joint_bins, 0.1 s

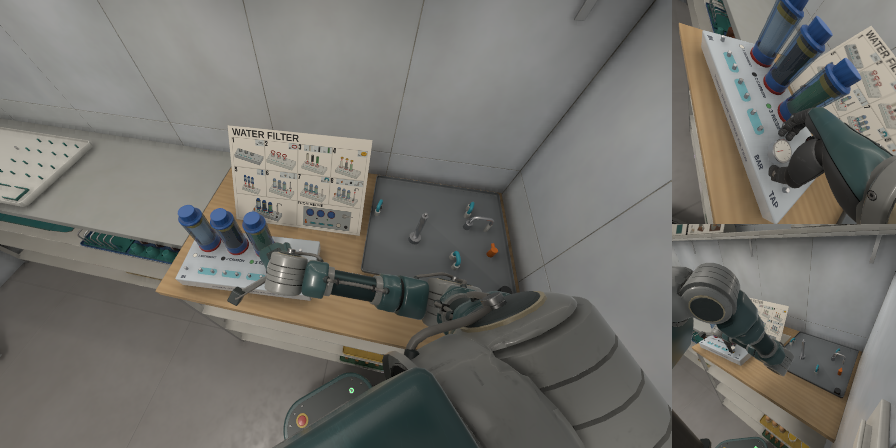R joints 15 26 -51 114 -2 -80 52, 441 -26 82, 1 -2 -100, 100 7 0, 49, tips 15 15 124, 24 78 125, 6 79 125, -10 40 62, -22 40 55. Torso joints 827. Base. Head -27 56. Camera 115 -36 737, 50 -25 -83, -45 -89 0

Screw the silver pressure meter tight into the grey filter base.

138 141 121 125 160 152 93 131 128 128 128 128 128 128 128 128 128 128 128 129 128 128 130 128 128 128 128 128 128
